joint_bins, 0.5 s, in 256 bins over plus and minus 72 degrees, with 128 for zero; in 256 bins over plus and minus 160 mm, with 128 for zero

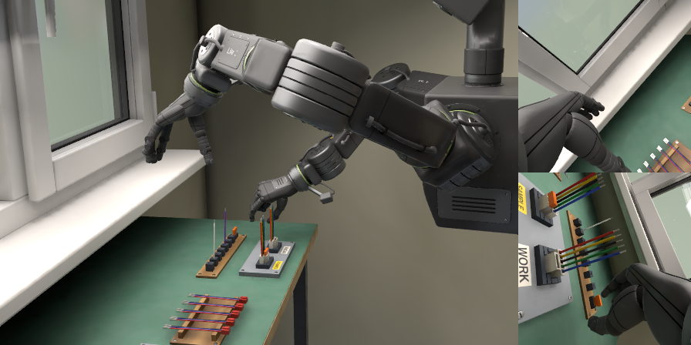R joints 98 50 -125 121 10 -44 65, 537 -144 58, 47 -16 -87, 67 70 24, 19, tips 13 17 105, 13 62 105, 5 37 62, -9 34 55, -18 33 50. L joints 141 60 -123 114 88 -68 53, 509 253 293, 0 0 -100, -100 0 0, 81, tips 13 10 103, 18 -89 104, 3 -90 105, -11 -90 102, -24 -88 86. Torso joints 660. Base. Camera -51 1232 546, 38 -89 -24, -92 -39 -3

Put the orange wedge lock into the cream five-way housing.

128 129 124 115 111 162 108 46 128 134 127 128 123 128 128 127 128 128 128 128 128 128 128 128 128 128 128 128 128 128 255 128 128 128 128 128 128 128 128 128 128 128 128 128 128 128 128 128 128 128
